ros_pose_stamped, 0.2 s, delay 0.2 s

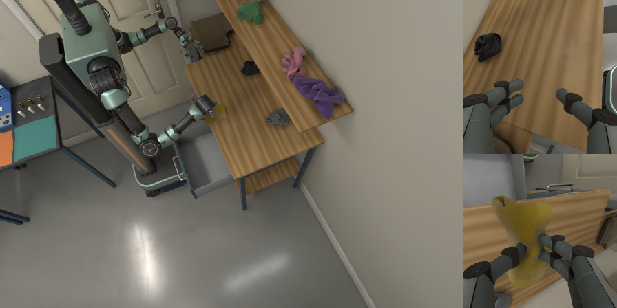R 459 -245 977, 18 50 -85, -5 87 50, 13, tips 0 -26 145, 12 5 146, -12 3 146. L 522 222 922, 38 -55 -74, -92 -19 -33, 44, tips 0 31 145, 12 -30 147, -12 -30 146. Base. Camera 321 -1107 2148, 11 43 -90, 93 -36 -6
right_pose: {position: {x: 0.4587, y: -0.2446, z: 0.9768}, orientation: {x: -0.002, y: 0.962, z: 0.258, w: 0.094}}
right_gripper: {position: 0.0127}
right_thumb: {thumb_x: 0.0000, thumb_y: -0.0257, thumb_z: 0.1448}
right_index: {index_x: 0.0115, index_y: 0.0051, index_z: 0.1461}
right_middle: {middle_x: -0.0115, middle_y: 0.0030, middle_z: 0.1458}
left_pose: {position: {x: 0.5219, y: 0.2219, z: 0.9216}, orientation: {x: 0.688, y: -0.631, z: 0.350, w: 0.078}}
left_gripper: {position: 0.0443}
left_thumb: {thumb_x: 0.0000, thumb_y: 0.0312, thumb_z: 0.1453}
left_index: {index_x: 0.0115, index_y: -0.0302, index_z: 0.1466}
left_middle: {middle_x: -0.0115, middle_y: -0.0302, middle_z: 0.1463}
base: {forward: 0.0000, left: 0.0000, turn_left: 0.000}

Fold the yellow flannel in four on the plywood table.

right_pose: {position: {x: 0.4622, y: -0.2423, z: 0.9778}, orientation: {x: -0.003, y: 0.961, z: 0.261, w: 0.096}}
right_gripper: {position: 0.0000}
right_thumb: {thumb_x: 0.0000, thumb_y: -0.0035, thumb_z: 0.1361}
right_index: {index_x: 0.0115, index_y: -0.0116, index_z: 0.1375}
right_middle: {middle_x: -0.0115, middle_y: -0.0124, middle_z: 0.1375}
left_pose: {position: {x: 0.5223, y: 0.2154, z: 0.9235}, orientation: {x: 0.686, y: -0.630, z: 0.354, w: 0.084}}
left_gripper: {position: 0.0444}
left_thumb: {thumb_x: 0.0000, thumb_y: 0.0313, thumb_z: 0.1453}
left_index: {index_x: 0.0115, index_y: -0.0303, index_z: 0.1465}
left_middle: {middle_x: -0.0115, middle_y: -0.0307, middle_z: 0.1463}
base: {forward: -0.0001, left: 0.0000, turn_left: 0.000}
